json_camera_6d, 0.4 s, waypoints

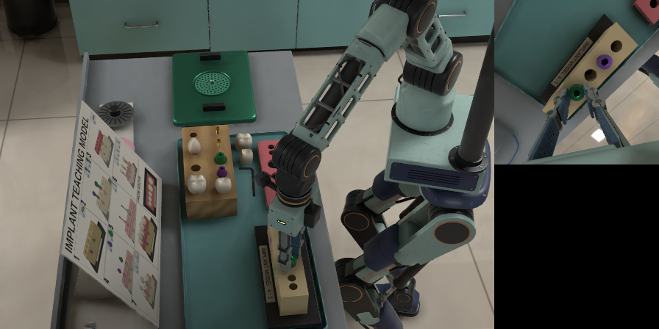R 87 186 1523, 0 71 71, 49 -61 62, 29. Camera 1318, 0 -71 -71
{"arm": {"position": [0.087, 0.186, 1.523], "rotation": [-0.871, -0.349, 0.347, 0.492, -0.614, 0.617], "gripper": 0.029}}

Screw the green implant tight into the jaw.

{"arm": {"position": [0.086, 0.185, 1.522], "rotation": [-0.804, -0.420, 0.421, 0.594, -0.565, 0.573], "gripper": 0.001}}
